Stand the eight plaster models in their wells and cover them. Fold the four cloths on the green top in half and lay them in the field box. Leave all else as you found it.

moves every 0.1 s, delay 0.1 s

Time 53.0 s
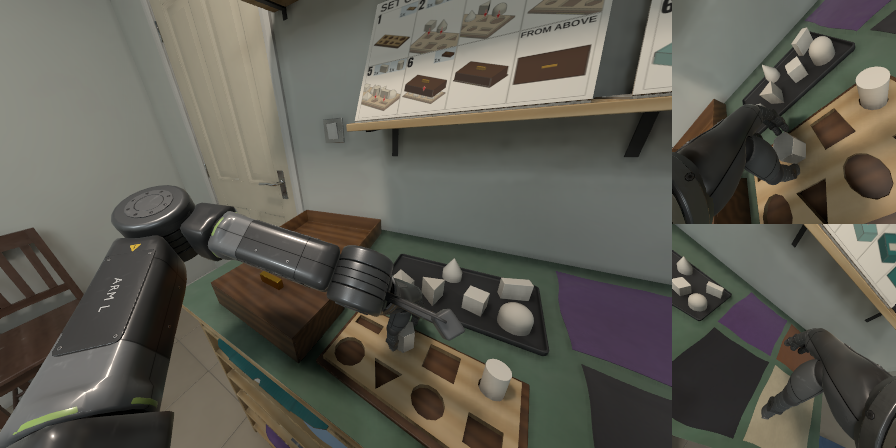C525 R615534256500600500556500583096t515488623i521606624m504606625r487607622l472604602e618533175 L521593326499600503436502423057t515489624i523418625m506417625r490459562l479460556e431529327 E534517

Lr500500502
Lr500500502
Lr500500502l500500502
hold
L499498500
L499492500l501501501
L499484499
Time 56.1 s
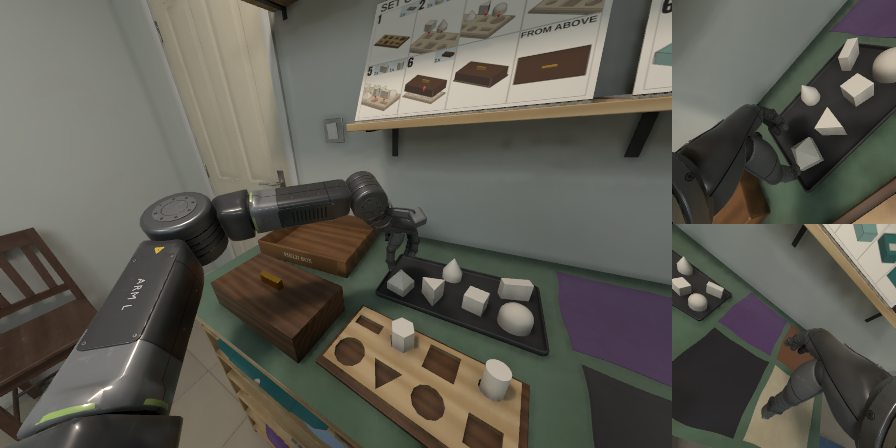C525 R615535256500600500556500583096t515488623i521606624m504606625r487607622l472604602e618533175 L531583367500600500425500434061t515491624i523415625m506415625r490459566l479461559e437533330 E534517

L500513500
L500516500
L499518499
L499519499
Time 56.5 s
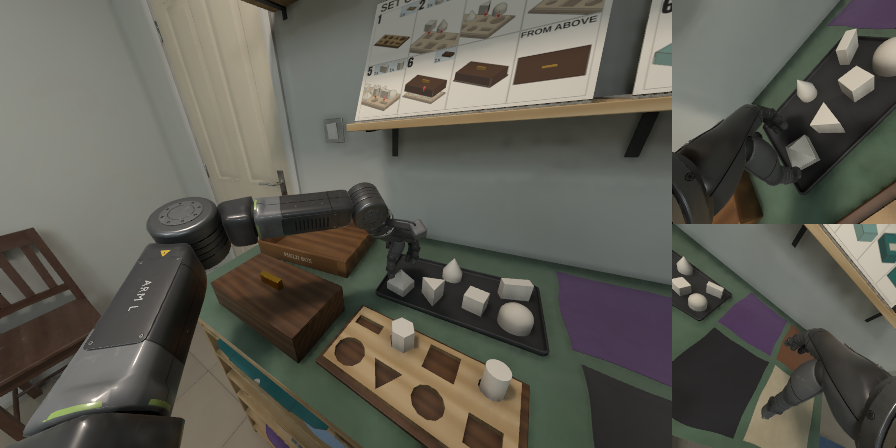C525 R615535256500600500556500583096t515488623i521606624m504606625r487607622l472604602e618533175 L531590367500600500425500433065t515493624i524414625m506413625r490459566l479461559e437536331 E534517

L500517500e502505502
L499516500500501500500e501503501
L499513499
L499510499
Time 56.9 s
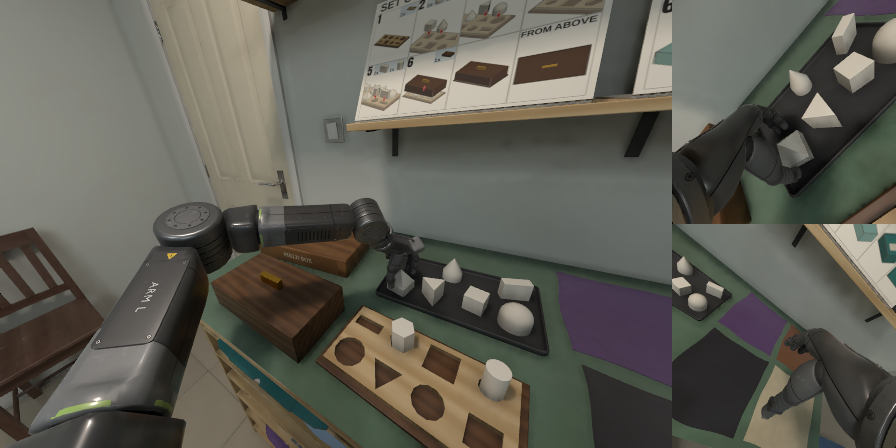C525 R615535256500600500556500583096t515488623i521606624m504606625r487607622l472604602e618533175 L531597367500600500425500434065t515493624i524414625m506413625r490459566l479461559e437538331 E534517

L499505499
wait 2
Lt500499500i500501500m500501500
Lt500494500i500505500m500505500
hold
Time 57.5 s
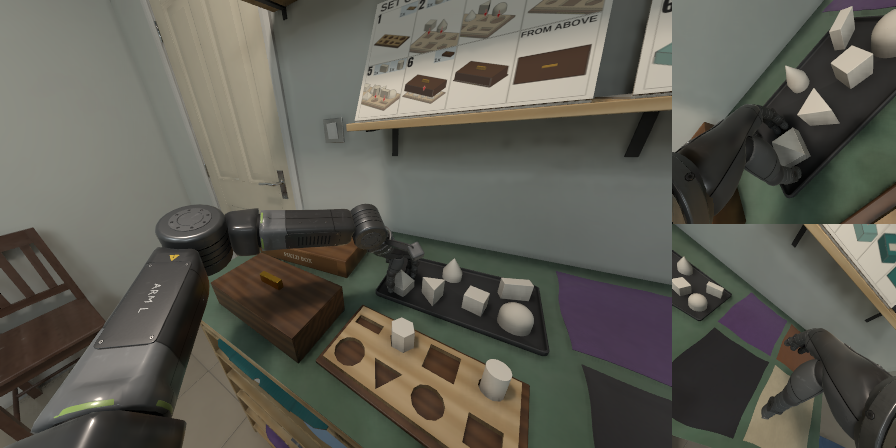C525 R615534256500600500556500583096t515488623i521606624m504606625r487607622l472604602e618533175 L531599367500600500425500434064t515493624i523414625m506414625r490459566l479461559e437539332 E534517

Li500505500m500505500
Lt500496500i500505500m500505500
Lt500496500i500505500m500505500
Lt500496500i500505500m500505500
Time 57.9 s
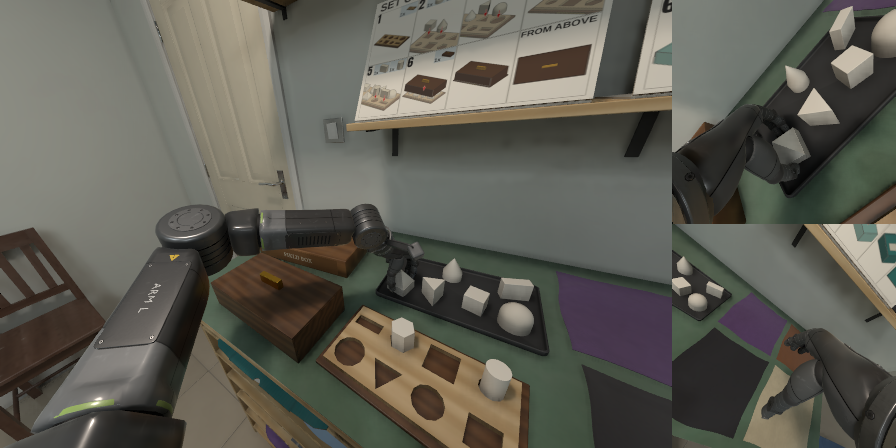C525 R615534256500600500556500583096t515488623i521606624m504606625r487607622l472604602e618533175 L531599367500600500425500434051t515486624i523421625m506420625r490459566l479461559e437539332 E534517

Lt500496500i500505500m500505500
Lt500499500i500501500m500501500
Lt501492499i500503499m500502499r500500499l500500499
Lt501485498i500505499m500505499r500500497l500500497
Lt502482497i499508499m500507498
Lr500500497
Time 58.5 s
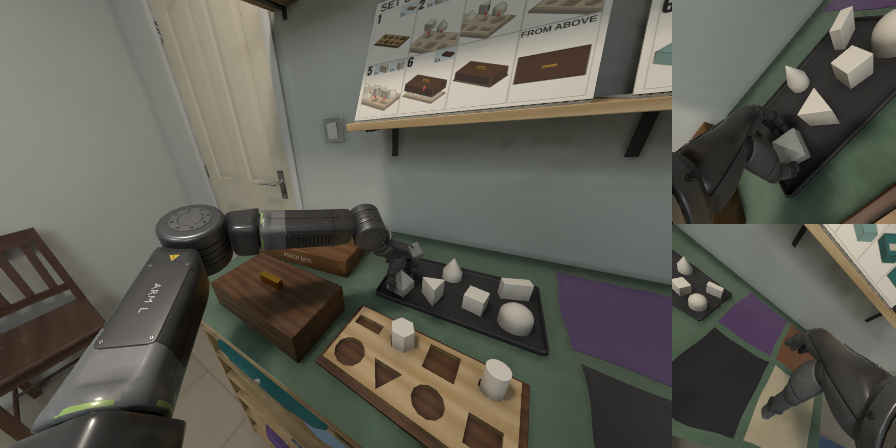C525 R615534256500600500556500583096t515488623i521606624m504606625r487607622l472604602e618533175 L531599367500600500425500434046t515484624i524423625m507423625r490459564l479461558e437539332 E534517

Lt501482497i499510499m499509498r500500497l501499498
Ll501499498
Lr500500497l501499498
Lm500509498r500500497l500500498
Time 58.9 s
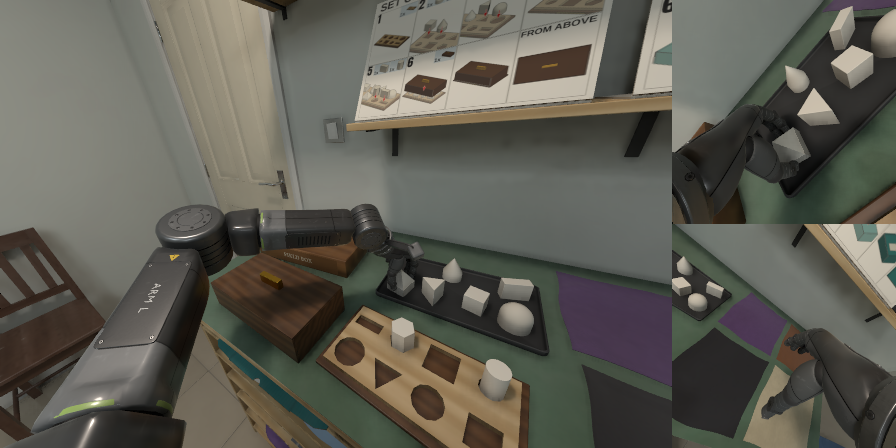C525 R615534256500600500556500583096t515488623i521606624m504606625r487607622l472604602e618533175 L531599367500600500425500434045t515484624i524424625m506424625r490459560l479460555e437539332 E534517

hold
Lr500499497l500500498
hold
hold
L500493500r499499499l500499499
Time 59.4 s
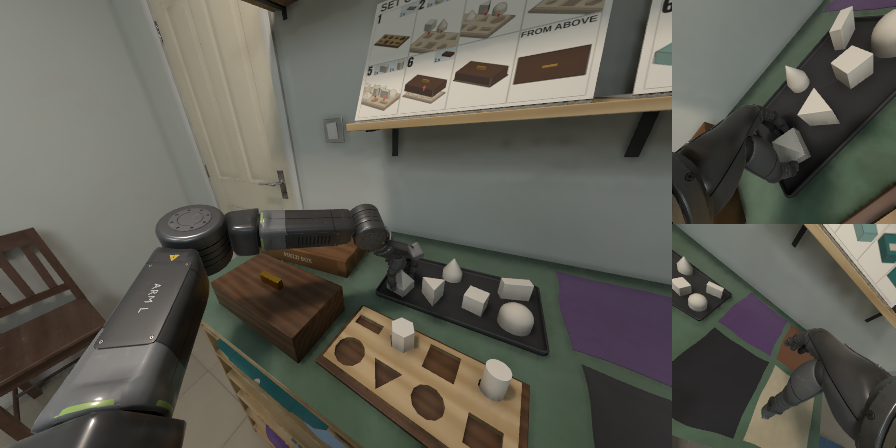C525 R615534256500600500556500583096t515488623i521606624m504606625r487607622l472604602e618533175 L531599367500600500425500434045t515484624i524424625m506424625r490459557l479460552e437539332 E534517

L500488500
L499484499
L499482499
L499480499
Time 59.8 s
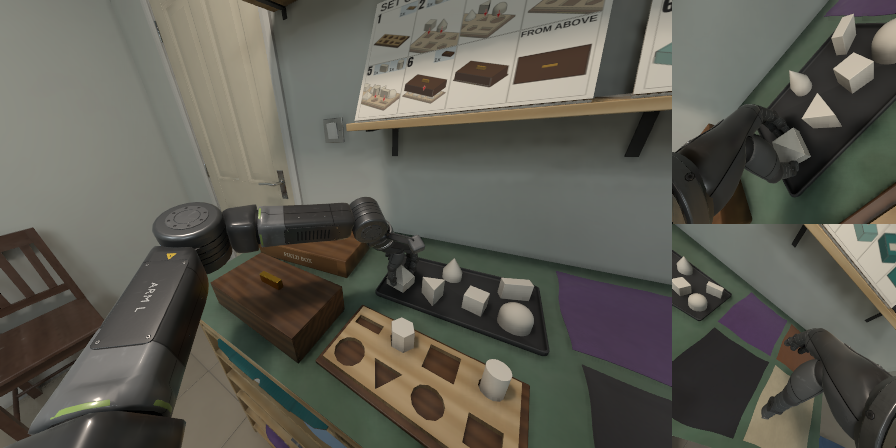C525 R615534256500600500556500583096t515488623i521606624m504606625r487607622l472604602e618533175 L531593367500600500425500434045t515484624i524424625m506424625r490458556l478459551e437537331 E534517

L499480499
L499478497500499500500
L500476494
L501478488500498500500e502487496
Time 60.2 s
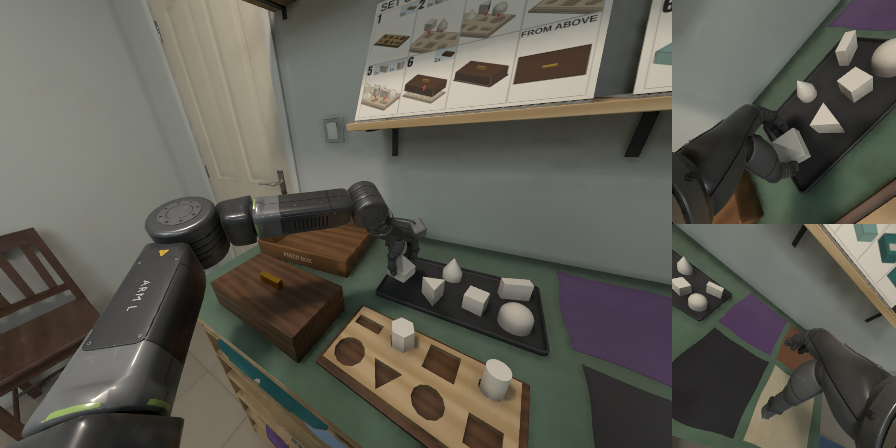C525 R615534256500600500556500583096t515488623i521606624m504606625r487607622l472604602e618533175 L531584366500600500425500433045t515484624i524424625m506424625r490458556l478459551e437534330 E534517

L501483483500497500500e500486495
L500490479
L501496477500498500500
L501499475500497500500
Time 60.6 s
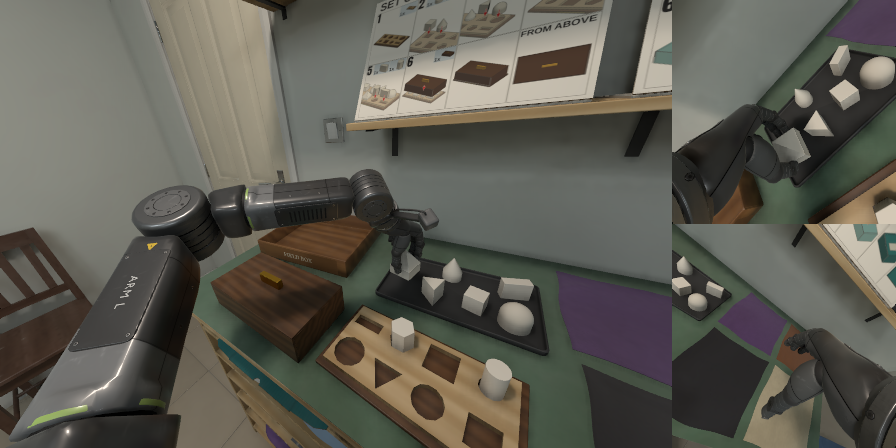C525 R615534256500600500556500583096t515488623i521606624m504606625r487607622l472604602e618533175 L532580358500600500428500431045t515484624i524424625m506424625r490458556l478459551e436529328 E534517

L502499472500497500500
L502499469500497500500
L502499467500497500500
L502499466500497500500e506489496
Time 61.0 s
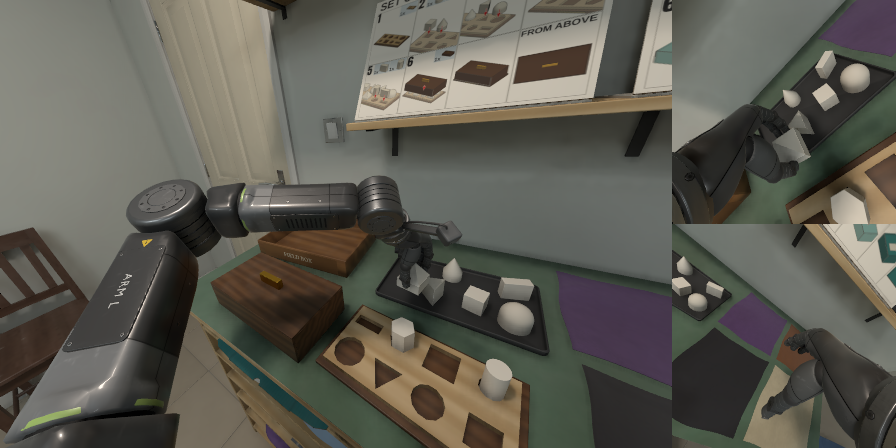C525 R615534256500600500556500583096t515488623i521606624m504606625r487607622l472604602e618533175 L533580345500600500431500427045t515484624i524424625m506424625r490458556l478459551e437527327 E534517

L502499466499497500500
L502499466499497500500
L502499468500498500500
L502498470500498500500
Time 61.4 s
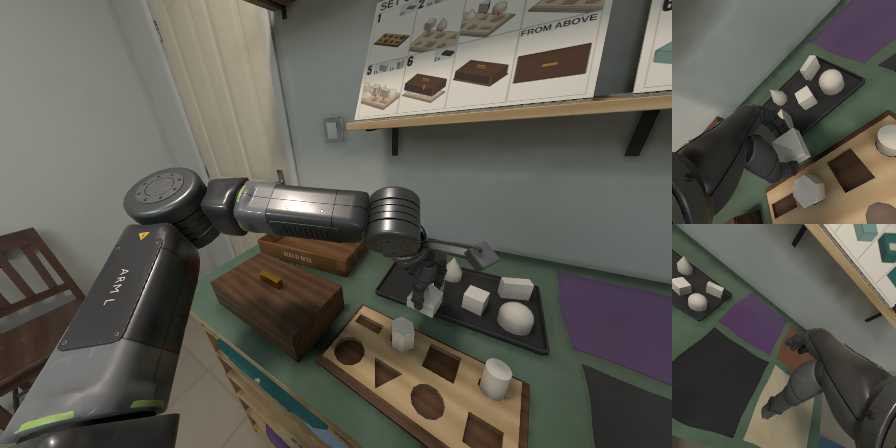C525 R615534256500600500556500583096t515488623i521606624m504606625r487607622l472604602e618533175 L534580331500600500434500425045t515484624i524424625m506424625r490458556l478459551e440522326 E534517

L502499472500498500500
L501499475500497500500e511490496
L500500478e510491496
L500506480499498500500e511495498
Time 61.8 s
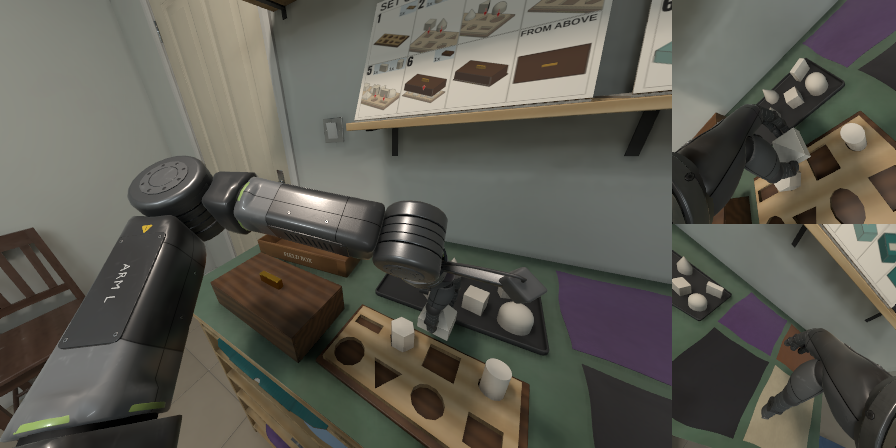C525 R615534256500600500556500583096t515488623i521606624m504606625r487607622l472604602e618533175 L535580320500600501437500422045t515484624i524424625m506424625r490458556l478459551e445519324 E534517

L501512482e513498499
L500516488500499500500
L499517494
L499517497
